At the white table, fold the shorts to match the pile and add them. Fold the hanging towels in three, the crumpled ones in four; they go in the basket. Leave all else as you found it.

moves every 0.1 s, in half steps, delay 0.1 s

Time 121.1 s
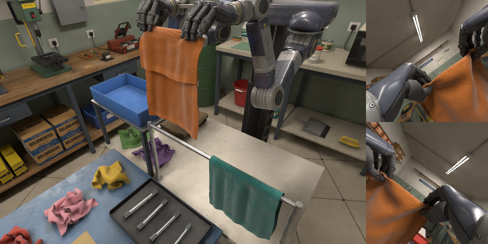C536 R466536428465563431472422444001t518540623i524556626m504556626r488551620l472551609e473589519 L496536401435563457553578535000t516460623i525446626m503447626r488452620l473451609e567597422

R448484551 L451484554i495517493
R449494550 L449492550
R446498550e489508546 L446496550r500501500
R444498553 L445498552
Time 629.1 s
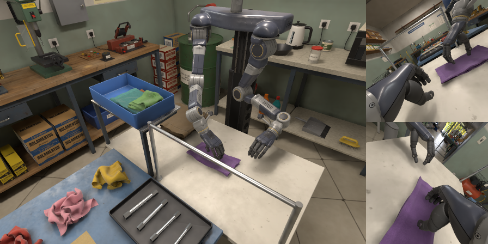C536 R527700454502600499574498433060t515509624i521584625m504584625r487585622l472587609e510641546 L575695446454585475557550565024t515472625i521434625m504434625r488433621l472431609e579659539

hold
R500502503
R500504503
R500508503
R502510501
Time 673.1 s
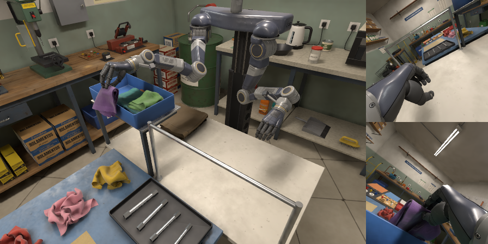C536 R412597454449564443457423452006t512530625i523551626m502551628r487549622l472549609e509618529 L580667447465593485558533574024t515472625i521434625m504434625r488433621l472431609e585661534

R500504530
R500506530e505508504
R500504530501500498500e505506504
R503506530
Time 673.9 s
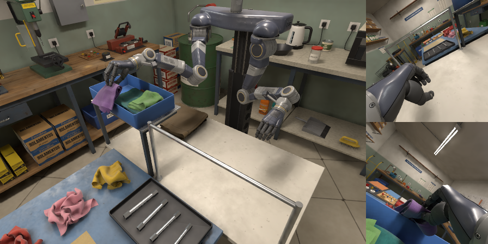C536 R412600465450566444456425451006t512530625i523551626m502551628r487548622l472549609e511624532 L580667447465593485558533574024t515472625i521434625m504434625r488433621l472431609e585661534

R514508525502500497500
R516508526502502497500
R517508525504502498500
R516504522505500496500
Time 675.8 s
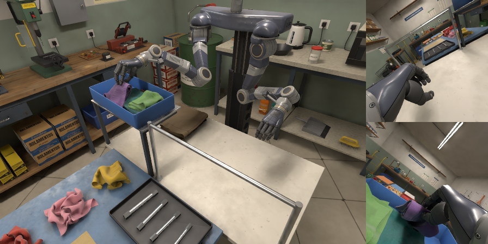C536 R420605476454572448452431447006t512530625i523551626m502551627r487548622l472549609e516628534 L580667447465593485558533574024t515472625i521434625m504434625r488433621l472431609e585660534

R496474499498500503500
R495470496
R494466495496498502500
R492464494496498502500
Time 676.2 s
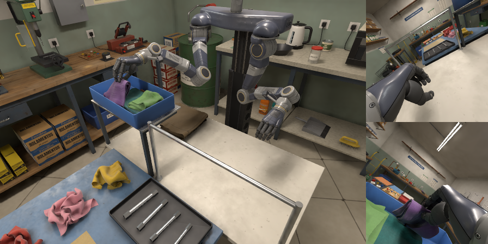C536 R419600475453571448453429447006t512530625i523551626m502551627r487548622l472549609e515626533 L580667447465593485558534574024t515472625i521434625m504434625r488433621l472431609e585660534

R490464493496498502500
R490464493496500502500
R490464490498498503500e488472486
R489462487
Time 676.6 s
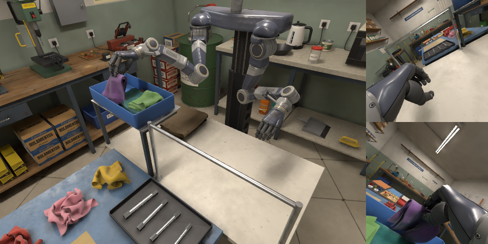C536 R417592473452569445455427448006t512530625i523551626m502551628r487548622l472549609e511621531 L580667447465593485558533574024t515472625i521434625m504434625r488433621l472431609e585660534

R487462488497498500500
R485462489497498500500
R485464487
R482468484499498502500
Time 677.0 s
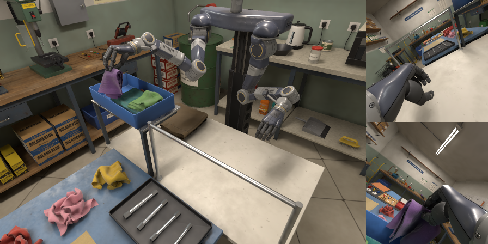C536 R414584469453568444456427448006t512530625i523551626m502551628r487548622l472549609e508614528 L580667447465593485558534574024t515472625i521434625m504434625r488433621l472431609e585661534

R481478482
R480486483496498502500
R480492480496498502500
R476496478
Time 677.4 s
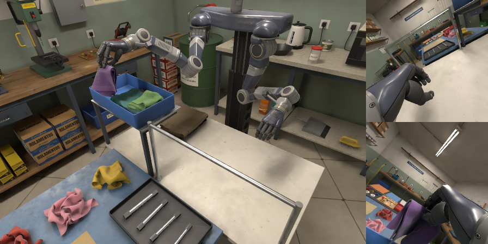C536 R409579465453567443458426448006t512530625i523551626m502551628r487548622l472549609e503609527 L580667447465593485558534574024t515472625i521434625m504434625r488433621l472431609e585661534

R474498474496498502500
R473498473
R474498474496498502500
R476498478e479480502
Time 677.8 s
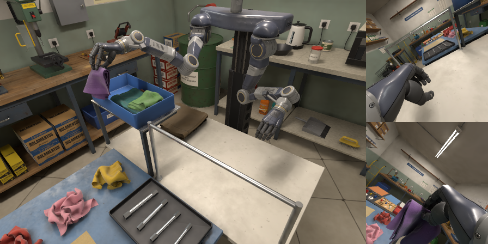C536 R404579458453566441459425449006t512530625i523551626m502551628r487548622l472549609e497606528 L580667447465593485558534574024t515472625i521434625m504434625r488433621l472431609e585661534

R478504479496498505500
R481512479495498504500
R480524483495500504500
R483532485496498502500
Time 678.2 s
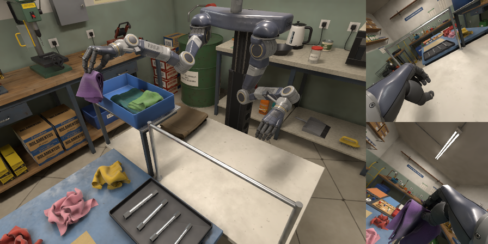C536 R398580453453563439461423450006t512530625i523551626m502551628r487548622l472549609e492603529 L580667447465593485558534574024t515472625i521434625m504434625r488433621l472431609e585661534

R491536491
R497536498499500502500
R502538501
R504540505499500502500
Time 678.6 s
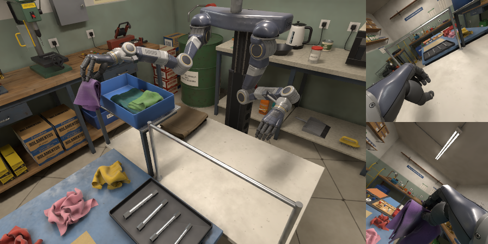C536 R396588450453562437462422451006t512531625i523551626m502551628r487548622l472549609e490607531 L580667447465593485558533574024t515472625i521434625m504434625r488433621l472431609e585661534

R505536506
R506532509
R512524514
R519514521e522522501
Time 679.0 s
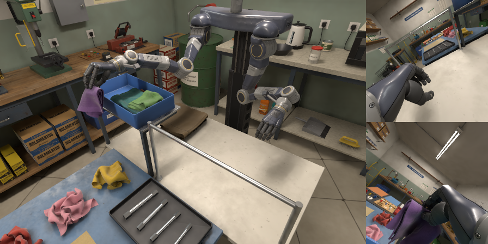C536 R396597451452562437463421451006t512531625i523552626m502551628r487548622l472549609e491613532 L580667447465593485558533574024t515472625i521434625m504434625r488433621l472431609e585661534

R526510529e527524500
R528510533e528528503
R528510533
R527510532
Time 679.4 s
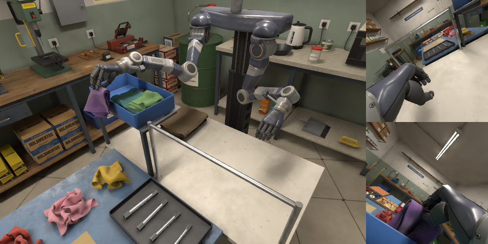C536 R401600456452562437463421451006t512531625i523552626m502551628r487548622l472549609e497619533 L580667447465593485558533574024t515472625i521434625m504434625r488433621l472431609e585661534

R524510532502500497500
R523510529
R523510529504500498500
R526512529505500496500
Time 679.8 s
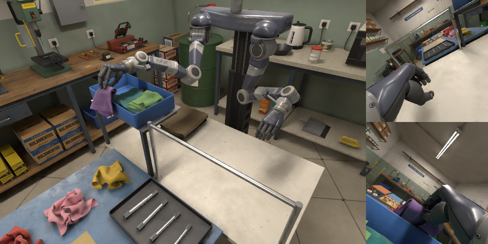C536 R407602462453563438462422450006t512531625i523551626m502551628r487548622l472549609e503625534 L580667447465593485558533574024t515472625i521434625m504434625r488433621l472431609e585661534

R523510529505500496500
R524512528505500496500
R523512529506500495500
R524514528506500495500e519506501
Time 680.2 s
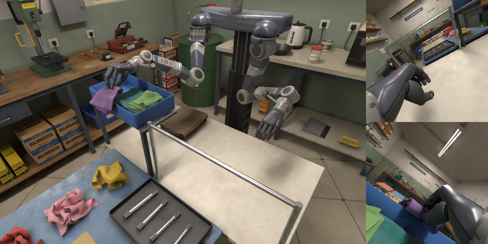C536 R412605468455566441460425447006t512530625i523551626m502551628r487548622l472549609e507629536 L580667447465593485558533574024t515472625i521434625m504434625r488433621l472431609e585661534

R523512529506500495500
R523512529507500493500
R522512528509500491500
R523510526511500491500
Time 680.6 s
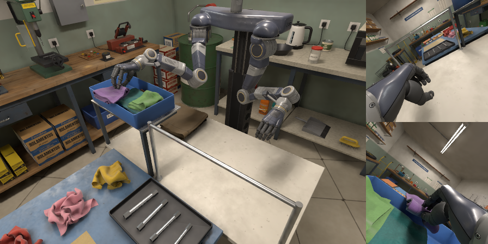C536 R417608474458571444457430443006t512530625i523551626m502551627r487548622l472549609e511631536 L580667447465593485558533574024t515472625i521434625m504434625r488433621l472431609e585661534

R524508528511500491500
R523506529511500491500
R523508529513502489500
R524506528514502491500
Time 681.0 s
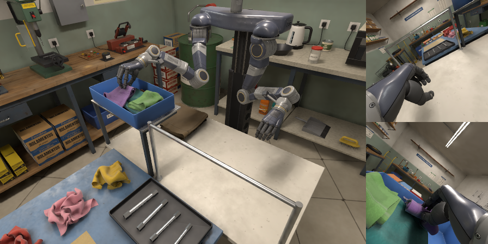C536 R423611480463578450453438438006t512530625i523551626m502551627r487548622l472549609e513631536 L580667447465593485558533574024t515472625i521434625m504434625r488433621l472431609e585661534

R523504526513502492500e510490493
R521504525511502491500
R518502520509500491500
R511502515507500493500
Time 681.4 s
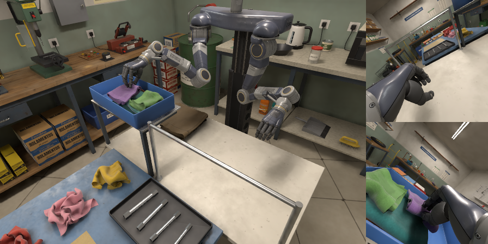C536 R428613485467585459448447433006t512529625i522550626m502550627r487548622l472549609e516630535 L580667447465593485558533574024t515472625i521434625m504434625r488433621l472431609e585661534

R505500511
hold
hold
hold
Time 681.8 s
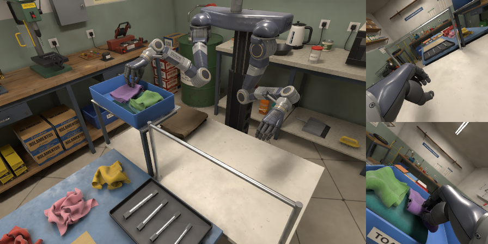C536 R429613487470587461446451431006t512529625i522550626m502550627r487548622l472549609e516629535 L580667447465593485558533574024t515472625i521434625m504434625r488433621l472431609e585661534

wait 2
R498498499
R495496496498500503500
R494494495495500504500
R492494494492500504500
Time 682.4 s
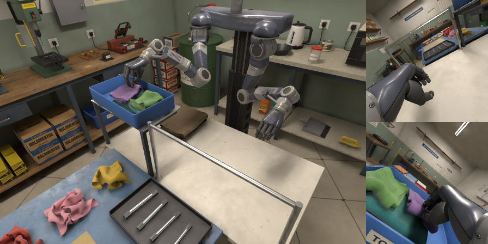C536 R428613486469586460447450432006t512529625i522550626m502550627r487548622l472549609e515629535 L580667447465593485558533574024t515472625i521434625m504434625r488433621l472431609e585661534

R490492493491500506500
R491490491490500507500
R491488491490502507500
R493486493490500507500
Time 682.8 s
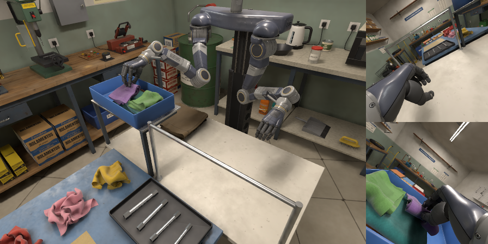C536 R426611484465582455449443435006t512529625i522550626m502550627r487548622l472549609e515630536 L580667447465593485558533574024t515472625i521434625m504434625r488433621l472431609e585661534

R493486493490500507500
R492484494490500507500
R494484495490500507500
R495486496491500509500
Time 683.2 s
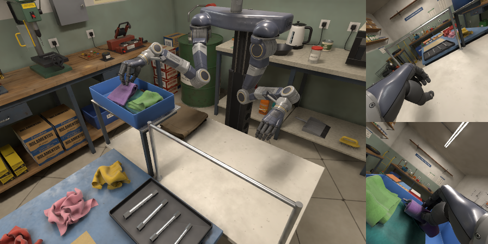C536 R424607482461576449453436440006t512530625i523551626m502551627r487548622l472549609e515631536 L580667447465593485558533574024t515472625i521434625m504434625r488433621l472431609e585661534

R497488498493500507500
R497490500494500505500
R499494502
R500496503
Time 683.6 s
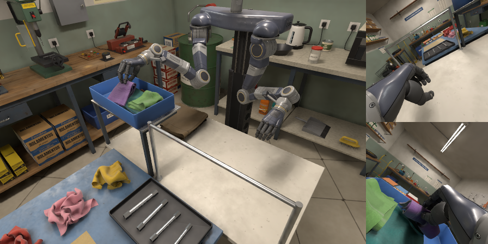C536 R423605481457572446456431443006t512530625i523551626m502551627r487548622l472549609e515632537 L580667447465593485558533574024t515472625i521434625m504434625r488433621l472431609e585661534

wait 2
R497498498
R492498494497502500500
R487498491496502502500
R484498488496502502500e496492495
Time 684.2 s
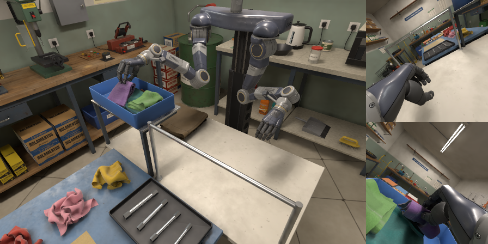C536 R422605479457572445456430444006t512530625i523551626m502551627r487548622l472549609e514632537 L580667447465593485558534574024t515472625i521434625m504434625r488433621l472431609e585661534

R483498485496502502500e496490492
R483496485498502503500
R483492485498502503500
R483488485496502502500
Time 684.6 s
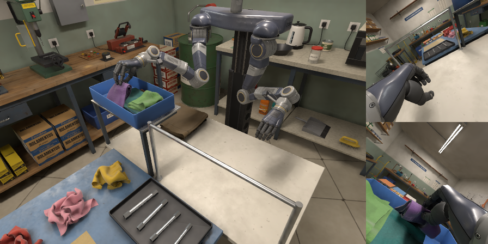C536 R418605476455570444456429446006t512530625i523551626m502551628r487548622l472549609e513630536 L580667447465593485558533574024t515472625i521434625m504434625r488433621l472431609e585661534

R483484485
R484478488499502502500
R485476489499502502500
R489476492499502502500
